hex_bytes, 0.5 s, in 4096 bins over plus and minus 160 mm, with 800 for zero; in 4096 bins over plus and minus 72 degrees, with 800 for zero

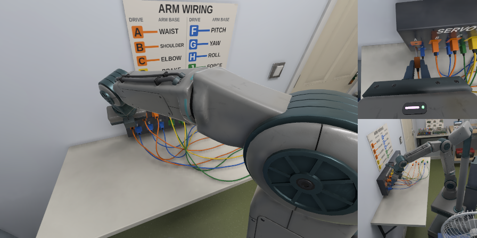R -181 330 423, -17 87 47, 94 -1 35, 15. Base. Head 6 36. Camera 463, 0 58 81, 100 0 0

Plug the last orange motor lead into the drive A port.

8B4805866800800800FFF800800800800800
